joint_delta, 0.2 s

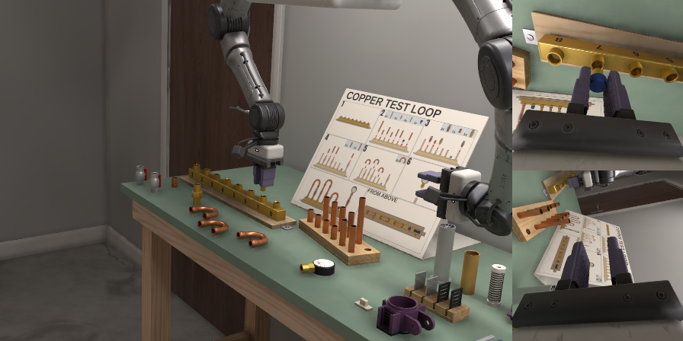R joints -30 53 -33 94 146 -67 -55, 104 -245 233, 0 100 -1, 0 1 100, 27. L joints 23 57 -109 110 8 -51 96, 101 298 100, 0 0 -100, 0 100 0, 20. Torso joints 721. Base. Camera -902 -1077 586, 56 79 -26, 82 -57 5

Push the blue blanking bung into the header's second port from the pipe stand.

L498495501492500504500480 B500500500
